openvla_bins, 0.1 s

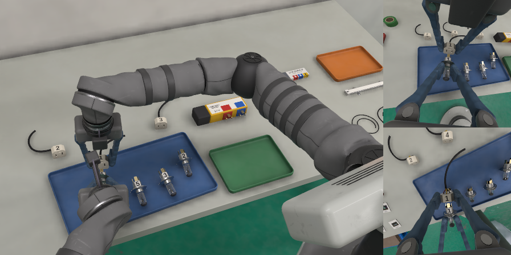R -221 78 1176, -11 57 82, 98 -9 20, 34. L -208 136 1131, -19 -9 98, 98 -8 19, 15. Camera 1056, 8 -67 -74

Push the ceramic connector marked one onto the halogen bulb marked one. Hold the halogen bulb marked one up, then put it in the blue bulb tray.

128 130 128 128 128 128 0 128 128 128 128 128 128 1
